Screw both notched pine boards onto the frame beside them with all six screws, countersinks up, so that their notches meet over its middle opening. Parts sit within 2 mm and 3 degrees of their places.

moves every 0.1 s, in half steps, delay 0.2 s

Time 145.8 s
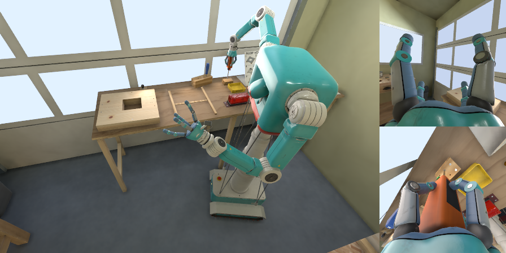C545 R595680635499600502520502402034t500476622i525500621m500525621r477500622e627576592 L490622389420448529559435547126t500573623i573500623m500427623r427500623e598682366

R500452500
R501440498
R501432498
R502430501
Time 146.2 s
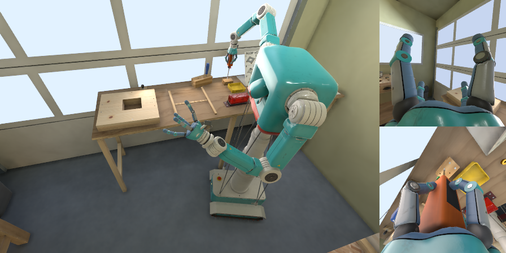C545 R594674634499600502520502402034t500476622i525500621m500525621r477500622e628573590 L490622389420448529559435547126t500573623i573500623m500427623r427500623e598682366

R502434501
R501458498
hold
hold
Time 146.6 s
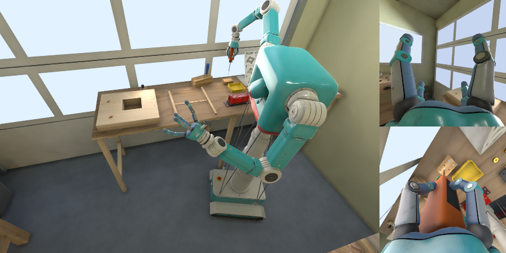C545 R595661635499600502520502402034t500476622i525500621m500525621r477500622e630565586 L490622389420448529559435547126t500573623i573500623m500427623r427500623e598682366

hold
R506496487
R513494473499502502500
R520494456
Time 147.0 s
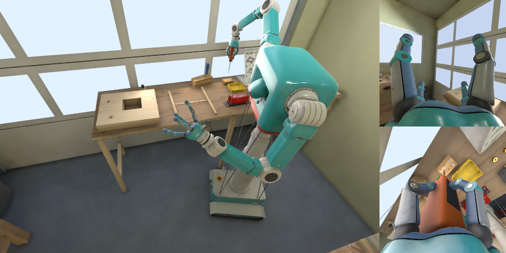C545 R595660634499600502520502402034t500476622i525500621m500525621r477500622e630564585 L490622389420448529559435547126t500573623i573500623m500427623r427500623e598682366

R523494446499502502500
R520494450e515476478
R514496462500502500500
R508496480
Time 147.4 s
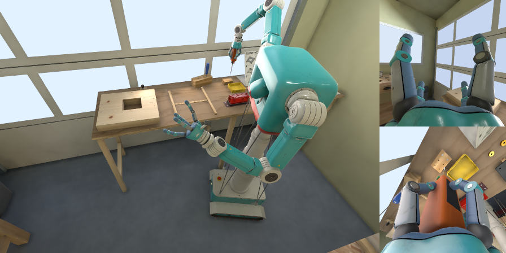C545 R599660625498600501519502402034t500476622i525500621m500525621r477500622e632558581 L490622389420448529559435547126t500573623i573500623m500427623r427500623e598682366

hold
hold
hold
B502500503
B507500510
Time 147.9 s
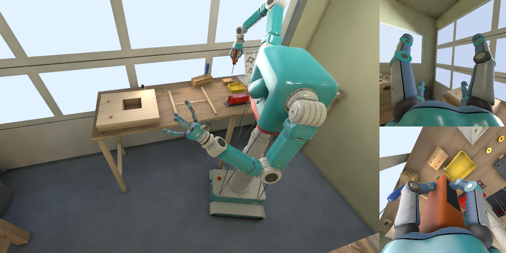C545 R600660621498600502518502402034t500476622i525500621m500525621r477500622e634556579 L490622389420448529559435548126t500573623i573500623m500427623r427500623e597682365

B514500522
R492496500 B522501536
L493502496 B529501549
R494496498 B535501558
